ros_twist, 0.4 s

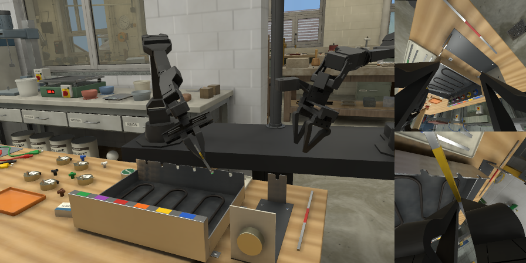R 462 -166 932, 37 53 -76, -43 83 36, 5. L 489 93 990, 11 -36 -93, 96 28 1, 66. Camera 1230 69 1239, -91 -29 -28, -29 96 -5

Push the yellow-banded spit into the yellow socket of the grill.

right_twist: {linear: {x: 0.074, y: 0.005, z: -0.013}, angular: {x: 0.25, y: 0.22, z: -0.66}}
right_gripper: {position: 0.001}
left_twist: {linear: {x: 0.000, y: 0.000, z: 0.000}, angular: {x: 0.00, y: 0.00, z: 0.00}}
left_gripper: {position: 0.066}
